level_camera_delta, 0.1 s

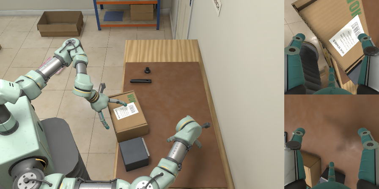R 187 956 615, 11 87 47, -20 49 -85, 142, tips 0 -82 147, 71 41 147, -71 41 147. L -174 965 759, 41 90 14, 87 -43 25, 142, tips 0 82 146, 71 -41 146, -71 -41 146. Base. Camera 1077, -1 74 67, 100 2 0

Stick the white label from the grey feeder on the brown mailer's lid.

R500500500t500500500i499500500m500500499 L517515504499499499500t500500500i499501500m501501500 B500500500
